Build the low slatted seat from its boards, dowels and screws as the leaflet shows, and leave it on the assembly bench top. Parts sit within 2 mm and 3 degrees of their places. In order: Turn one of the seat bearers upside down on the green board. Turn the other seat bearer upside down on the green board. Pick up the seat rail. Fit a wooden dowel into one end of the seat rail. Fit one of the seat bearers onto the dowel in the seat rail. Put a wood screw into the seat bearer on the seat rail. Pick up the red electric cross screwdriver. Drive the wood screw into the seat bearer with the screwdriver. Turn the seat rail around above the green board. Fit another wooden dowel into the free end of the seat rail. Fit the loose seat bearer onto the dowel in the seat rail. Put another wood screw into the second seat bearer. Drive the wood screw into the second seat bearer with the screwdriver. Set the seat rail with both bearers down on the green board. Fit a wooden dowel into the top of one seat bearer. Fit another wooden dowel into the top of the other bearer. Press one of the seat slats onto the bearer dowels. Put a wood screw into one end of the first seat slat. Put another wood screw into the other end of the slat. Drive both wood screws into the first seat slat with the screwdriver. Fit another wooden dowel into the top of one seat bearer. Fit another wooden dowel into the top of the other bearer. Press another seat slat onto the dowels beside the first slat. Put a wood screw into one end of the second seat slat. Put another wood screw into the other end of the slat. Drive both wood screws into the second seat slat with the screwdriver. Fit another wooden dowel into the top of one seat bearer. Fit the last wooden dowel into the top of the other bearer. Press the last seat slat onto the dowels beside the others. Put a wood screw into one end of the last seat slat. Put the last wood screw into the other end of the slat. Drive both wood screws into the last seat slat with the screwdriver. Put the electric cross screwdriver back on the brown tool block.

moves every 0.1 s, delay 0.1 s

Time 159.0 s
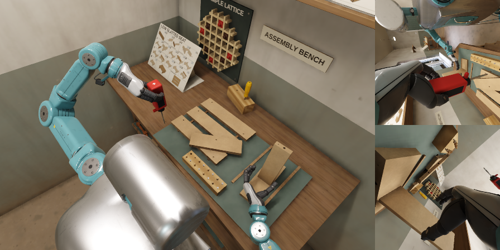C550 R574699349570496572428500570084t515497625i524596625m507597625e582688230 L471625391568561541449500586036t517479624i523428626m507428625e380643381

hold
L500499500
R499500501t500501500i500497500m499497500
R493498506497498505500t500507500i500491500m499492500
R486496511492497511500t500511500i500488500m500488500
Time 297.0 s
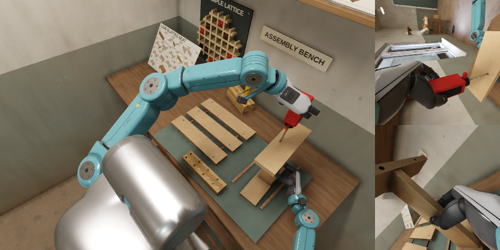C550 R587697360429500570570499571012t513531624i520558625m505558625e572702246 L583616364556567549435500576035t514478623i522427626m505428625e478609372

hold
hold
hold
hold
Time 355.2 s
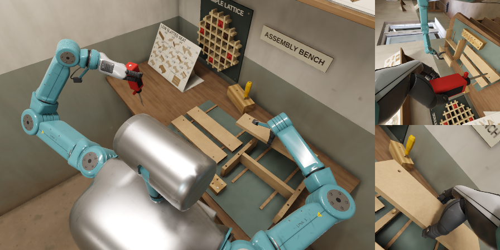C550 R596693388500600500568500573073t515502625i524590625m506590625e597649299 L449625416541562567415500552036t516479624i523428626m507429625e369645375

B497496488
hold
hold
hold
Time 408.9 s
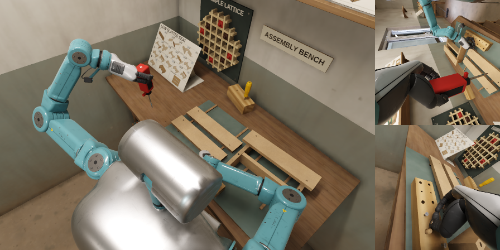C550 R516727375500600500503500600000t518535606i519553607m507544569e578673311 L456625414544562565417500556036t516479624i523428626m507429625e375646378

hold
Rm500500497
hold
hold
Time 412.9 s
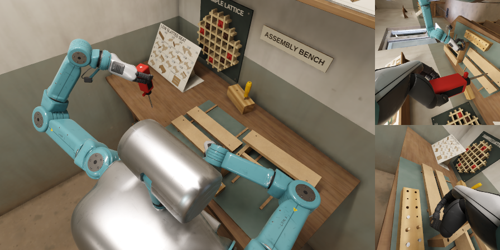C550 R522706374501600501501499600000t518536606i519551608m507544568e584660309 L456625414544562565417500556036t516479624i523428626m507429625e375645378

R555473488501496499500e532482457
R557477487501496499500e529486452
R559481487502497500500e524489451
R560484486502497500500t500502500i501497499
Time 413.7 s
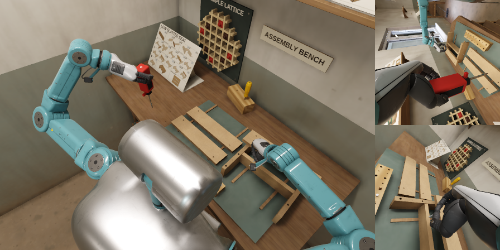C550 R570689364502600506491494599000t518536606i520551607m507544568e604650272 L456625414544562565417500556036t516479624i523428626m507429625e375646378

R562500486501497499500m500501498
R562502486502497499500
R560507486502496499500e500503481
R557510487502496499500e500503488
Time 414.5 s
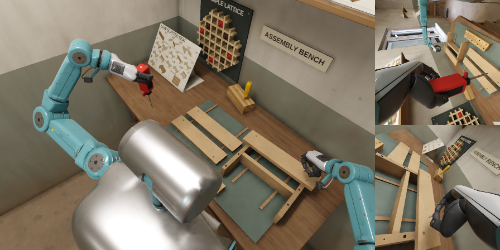C550 R617693353502599510482490598000t517536607i519551608m507545565e605654257 L456625414544562565417500556036t516479624i523428626m507429625e375646378

R512520497501499499500
R505517499
R501510500500500500500t500502499i500497498m500499501
hold
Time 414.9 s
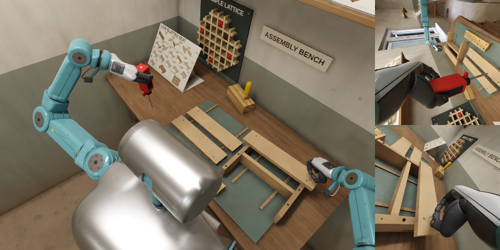C550 R624702352503599512480489597000t517536607i519551608m507545565e605658257 L456625414544562565417500556036t516479624i523428626m507429625e375646378

Rm499499502
hold
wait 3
R498502498
R497504497500500501500
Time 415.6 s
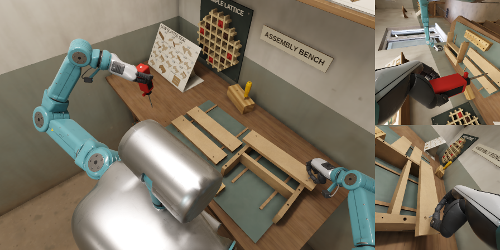C550 R624702352503599511480489597000t517536607i519551608m506544567e605658257 L456625414544562565417500556036t516479624i523428626m507429625e375646378

R497504497
hold
hold
hold
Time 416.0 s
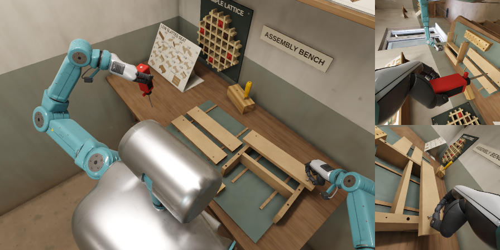C550 R623704351502599511480489597000t517536607i519551608m506544567e605659256 L456625414544562565417500556036t516479624i523428626m507429625e375646378

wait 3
R500501500
R500502500
R500504500
R500505500
R500505500
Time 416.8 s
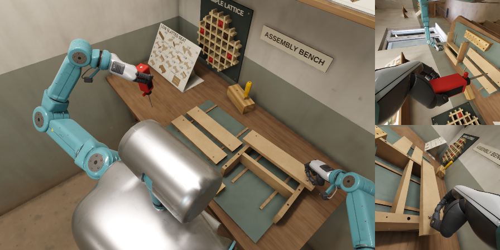C550 R623705351502599511480489597000t517536607i519551608m506544567e605659256 L456625414544562565417500556036t516479624i523428626m507429625e375646378

R500505500
R501505500
R501505500
R500505500
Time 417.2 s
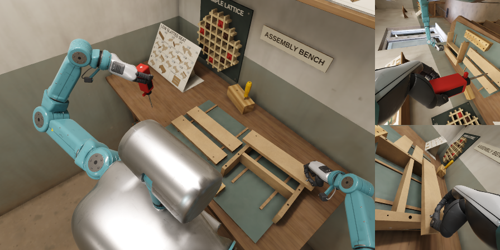C550 R623707351502599511480489597000t517536607i519551608m506544567e604660256 L456625414544562565417500556036t516479624i523428626m507429625e375646378

R500505500
hold
hold
hold
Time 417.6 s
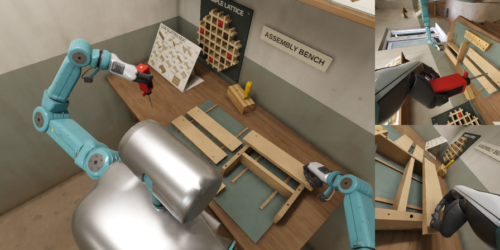C550 R623708351502599511480489597000t517536607i519551608m506544567e604661256 L456625414544562565417500556036t516479624i523428626m507429625e375646378

Rt500501499i500499499
Rt501500500i500499500
Rt500499500i500501500
Rt500498500i500502500
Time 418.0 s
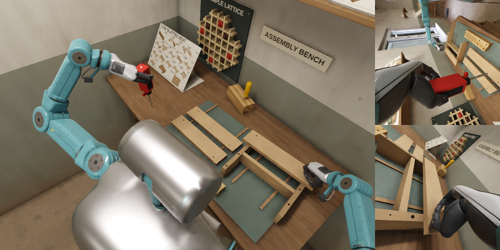C550 R623709351502599511480489597000t517535607i519551608m506544567e604661256 L456625414544562565417500556036t516479624i523428626m507429625e375646378

Rt500497500i500503500
Rt500497500i500503500
Rt500493500i499510500m500500502
Rt500496500m500499504
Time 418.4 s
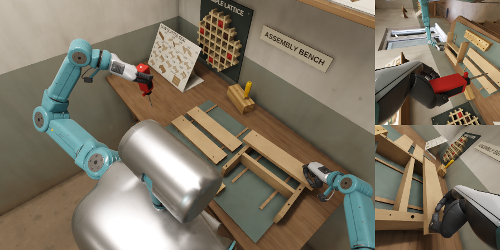C550 R623709351502599511480489597002t517532606i519555608m506544567e604661256 L456625414544562565417500556036t516479624i523428626m507429625e375646378

Rt500499500
Rt500502500m500500504
Rm500501503
R500499500m500501503
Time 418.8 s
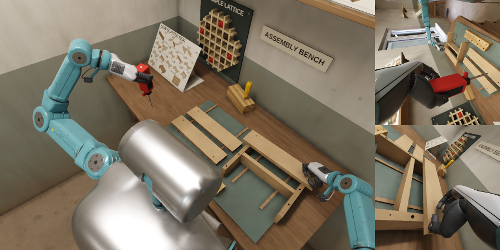C550 R623708351502599511480489597007t517530606i518563608m506543572e604661256 L456625414544562565417500556036t516479624i523428626m507429625e375646378

R500497500
R500493500
R500487499
R500481499
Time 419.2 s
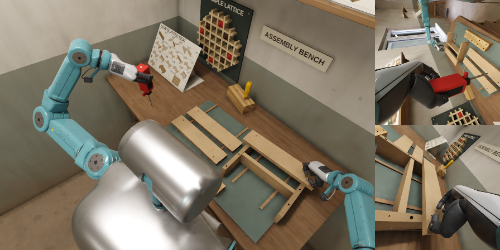C550 R623707351502599511480489597008t517531606i518563608m506544574e604660256 L456625414544562565417500556036t516479624i523428626m507429625e375646378

R500482500e501490500
R500490500
hold
hold
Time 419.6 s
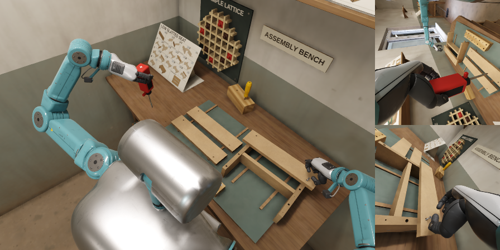C550 R623701351502599511480489597008t517531606i518563608m506544574e605657256 L456625414544562565417500556036t516479624i523428626m507429625e375645378

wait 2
Rt501497504i499505506m500500504
Rt501486514i499517515m499501520
Rt500473517i502531516m498522541
Rt499467512i503532509m500555544
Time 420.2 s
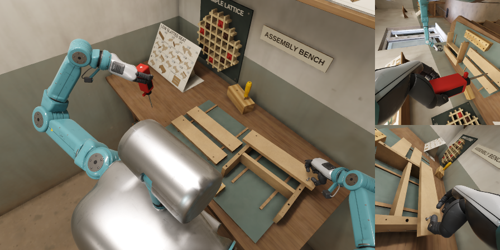C550 R623701351502599511480489597016t518526613i517570617m506543582e605657256 L456625414544562565417500556036t516479624i523428626m507429625e375645378

Rt499473503i506523501m501554527
Rt498484499m502539507
Ri503504499m501517500
Rt498497499
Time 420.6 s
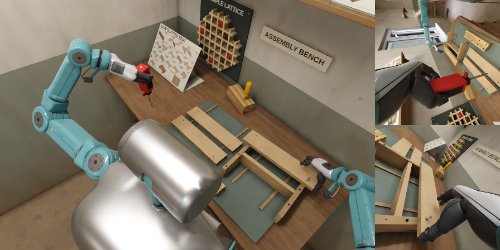C550 R623701351502599511480489597096t517491624i523604625m506599626e605657256 L456625414544562565417500556036t516479624i523428626m507429625e375645378

hold
R497500501t499506501i500497501m500498500
R486499504t500512501i500492501m500492499
R472498508499500499500t500515501i500489501m500489500
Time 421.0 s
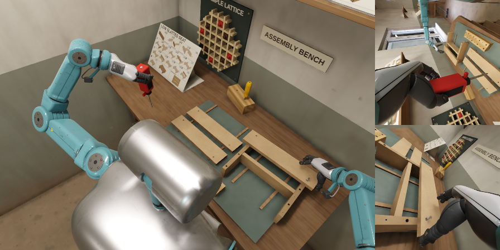C550 R623701351502599511480489597096t515490623i524605624m506606626e605657256 L456625414544562565417500556036t516479624i523428626m507429625e375645378

R459496511t500513500i500488500m500488500
R451495513499500498500t500512500i500489500m500488500
R445495514t500513500i500489500m500488500
R441495514499499499500t500514500i500489500m500488500e501494513
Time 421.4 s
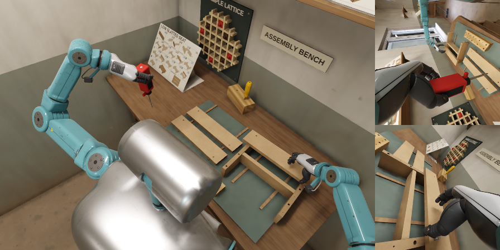C550 R607700355504599510480491598068t515507624i523590626m506591625e605656257 L456625414544562565417500556036t516479624i523428626m507429625e375645378

R440496513498499500500t500512500i500489500m500488500
R440495513498499500500t500509500i500488500m500488500
R440496512498499501500t500509500i500488500m500488500
R440497511498498501500t500509500i500487500m500488500
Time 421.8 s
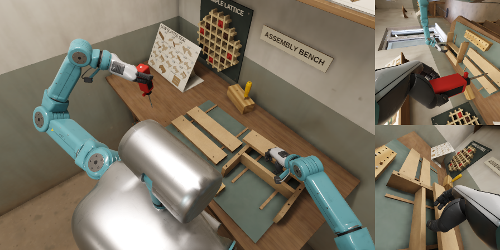C550 R582698361505600508479493597038t515522624i523575626m506575625e605655264 L456625414544562565417500556036t516479624i523428626m507429625e375646378

R440498510498498501500t500502499i500498499m500498499
R439498510498498501500t500506499i500496499m500497499
R439499509498497502500t500499500i500499500m500499500e487498541
R440501508497497502500t500502500i500497500m500497500
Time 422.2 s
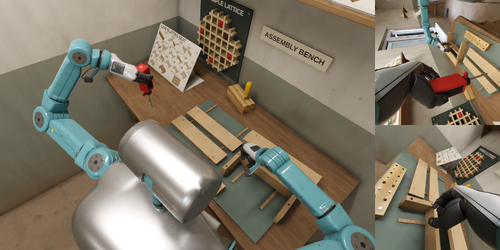C550 R557697365504600505476496597023t515529624i523566625m506567625e602655279 L456625414544562565417500556036t516479624i523428626m507429625e375646378

R440505507497498502500t500504499i500497499m500497499
R440508507498498502500t500501500i500499500m500499500
R443513506499498502500
R448517505499499502500t500503499i500499500m500499500
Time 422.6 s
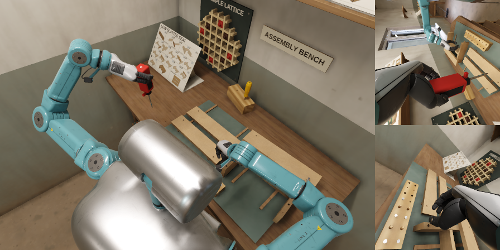C550 R532699369501600501473499596016t515532624i523563625m506564624e594656297 L456625414544562565417500556036t516479624i523428626m507429625e375646378

R457523503499500501500t500499500i500501500m500501500
R466526503t500503500i500499500m500499500e478515521
R480528502500501500500t500503500i500498500m500498500e486515511
R491527500e493515502
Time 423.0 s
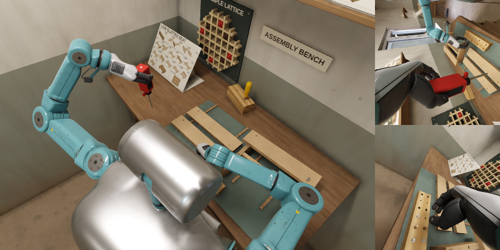C550 R513708370500600500472501596016t515532624i524563625m506564625e583662310 L456625414544562565417500556036t516479624i523428626m507429625e375646378

R498517499t500497501i500501501m500500501
hold
Ri500501500
hold
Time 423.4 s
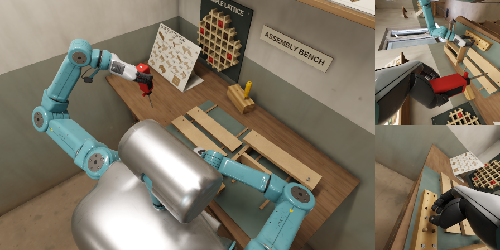C550 R511715370500600500473500596015t515533624i524563626m506563626e581666310 L456625414544562565417500556036t516479624i523428626m507429625e375645378

hold
hold
R500500500
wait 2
R499510498
R498519496
R499520497
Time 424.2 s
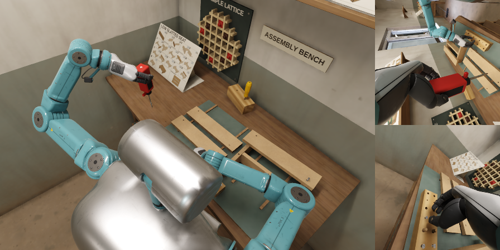C550 R510716370500600500473500596016t515531625i523563625m506563626e581667310 L456625414544562565417500556036t516479624i523428626m507429625e375645378

R500515499
R500508499
hold
hold
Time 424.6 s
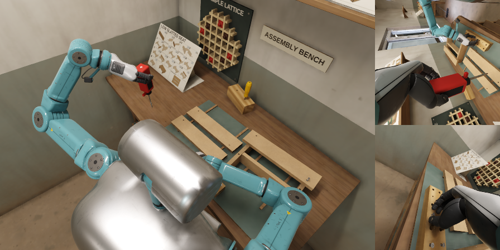C550 R510722369500600500473500596016t515531625i523563625m506563626e580671309 L456625414544562565417500556036t516479624i523428626m507429625e375645378

Rt500499500
Rm501500499
hold
hold
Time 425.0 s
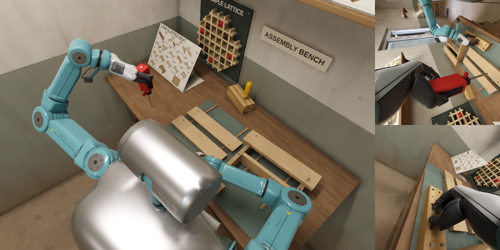C550 R510722369500600500473500596016t515532624i523563625m506563625e580671309 L456625414544562565417500556036t516479624i523428626m507429625e375645378

R500501500t500498500
hold
hold
hold
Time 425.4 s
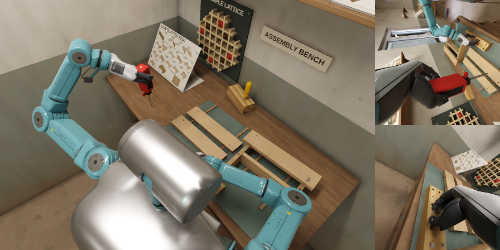C550 R510722369500600500473500596016t515531624i523562625m507563625e580671309 L456625414544562565417500556036t516479624i523428626m507429625e375645378

hold
Rm499500501
Rt500503500i500496500m499496500
hold
Rt500504500i500495500m500495500
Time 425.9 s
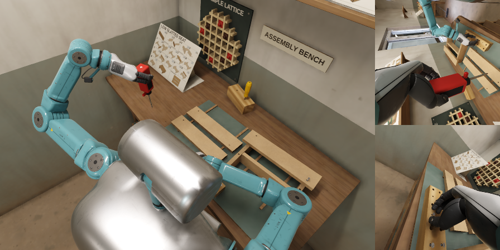C550 R510722369500600500473500596016t515531624i524562625m506562625e580671309 L456625414544562565417500556036t516479624i523428626m507429625e375645378

Rt500504500i500495500m500496500
Rt500504500i500495500m500496500
Rt500504500i500495500m500495500
Rt500504500i500494500m500496500
